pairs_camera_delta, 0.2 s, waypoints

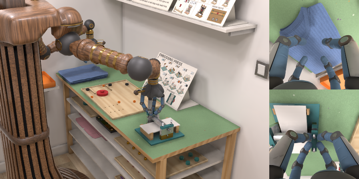R 101 128 2003, 0 91 41, 27 -39 88, 23, tips 0 -21 178, 21 3 177, 2 21 177, -21 -1 177. L -348 -237 2756, -1 92 40, 63 32 -71, 70, tips 0 45 179, 45 0 179, 0 -45 179, -45 0 179. Base. Camera 1030, 1 -92 -40

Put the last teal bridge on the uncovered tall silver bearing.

R: position x=-1 y=+2 z=-3 rotation rx=+0.1 ry=+0.0 rz=+0.0 grip=-15 thumb thumb_x=+1 thumb_y=+8 thumb_z=-4 index index_x=-9 index_y=-10 index_z=-5 middle middle_x=-9 middle_y=-9 middle_z=-4 ring ring_x=+9 ring_y=+8 ring_z=-5 | L: position x=+0 y=+0 z=+0 rotation rx=+0.0 ry=+0.5 rz=+0.1 grip=-1 thumb thumb_x=+0 thumb_y=+0 thumb_z=+0 index index_x=+0 index_y=+0 index_z=+0 middle middle_x=+0 middle_y=+0 middle_z=+0 ring ring_x=+0 ring_y=+0 ring_z=+0 | base forward=+0 left=+0 turn_left=+0.0
